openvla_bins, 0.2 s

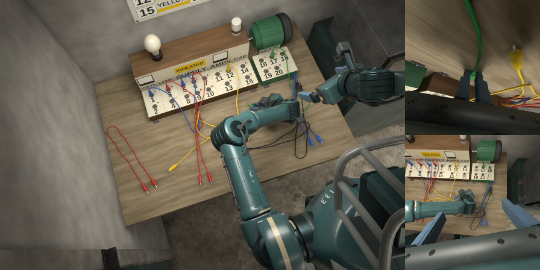R 317 -138 864, -17 -17 97, 83 -55 5, 110. L 205 -109 1271, -43 -12 90, -64 74 -21, 11. Base. Camera 2051, -8 -33 -94

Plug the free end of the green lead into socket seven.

128 128 128 128 128 128 162 130 122 108 133 130 122 0 128 128 128
